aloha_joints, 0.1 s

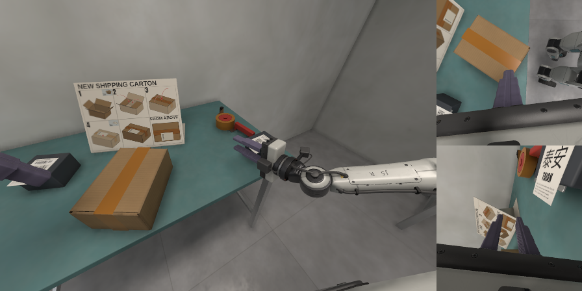R joints 86 71 -118 130 -37 -38 25, 532 -180 944, 88 43 -17, -15 -8 -99, 30. L joints 81 69 -42 116 -69 104 -9, 382 262 1071, 17 -35 -92, -89 -45 0, 0. Torso joints 307. Base. Camera 152 -19 1284, 74 -17 -65, -22 -97 0
[1.416, 1.204, -0.738, 2.030, -1.196, 1.816, -0.166, 0.00, 1.507, 1.237, -2.068, 2.265, -0.638, -0.669, 0.437, 0.23, 0.307, 0.000, 0.000, 0.000]

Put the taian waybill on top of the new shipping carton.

[1.413, 1.206, -0.739, 2.027, -1.199, 1.813, -0.171, 0.00, 1.508, 1.231, -2.068, 2.261, -0.632, -0.670, 0.435, 0.23, 0.307, -0.044, 0.002, -0.085]
